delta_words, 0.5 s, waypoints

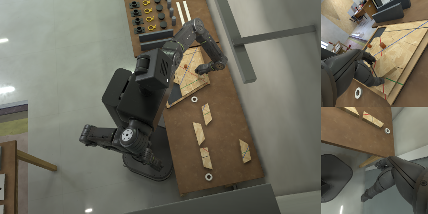R -83 1553 277, -30 95 11, 88 32 -34, 81, tips 13 -10 103, 18 89 104, 3 90 105, -11 90 102, -24 88 86. L 240 1556 879, 0 100 0, 98 0 -19, 43, tips 14 -11 105, 20 -67 105, 6 -66 105, -8 -36 47, -18 -35 42. Base. Camera 1645, -2 93 38, 100 3 0

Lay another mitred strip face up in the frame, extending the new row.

R left 1 tipaway 0i500500500m500500500r500500500 L left 1 away 1 tipaway 0 close 15t503464489i498520496m499519494r500500500l500500500 B447507654
